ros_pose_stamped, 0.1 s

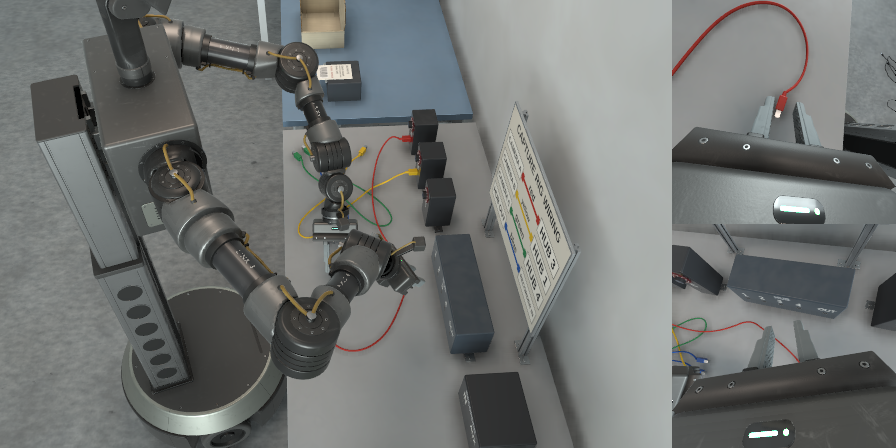R 511 -409 977, 62 9 -78, 14 -99 0, 28. L 385 -236 840, -21 -57 -80, -94 35 0, 28. Base. Camera 68 -1086 2139, 22 59 -78, 94 -35 0
right_pose: {position: {x: 0.5107, y: -0.4088, z: 0.9769}, orientation: {x: -0.940, y: -0.065, z: -0.334, w: 0.024}}
right_gripper: {position: 0.0278}
left_pose: {position: {x: 0.3851, y: -0.2359, z: 0.8401}, orientation: {x: 0.539, y: -0.779, z: 0.182, w: 0.263}}
left_gripper: {position: 0.0277}
base: {forward: 0.0000, left: 0.0000, turn_left: 0.000}

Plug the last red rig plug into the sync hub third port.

right_pose: {position: {x: 0.5108, y: -0.4088, z: 0.9770}, orientation: {x: -0.940, y: -0.065, z: -0.333, w: 0.024}}
left_pose: {position: {x: 0.3863, y: -0.2402, z: 0.8229}, orientation: {x: 0.483, y: -0.815, z: 0.163, w: 0.275}}
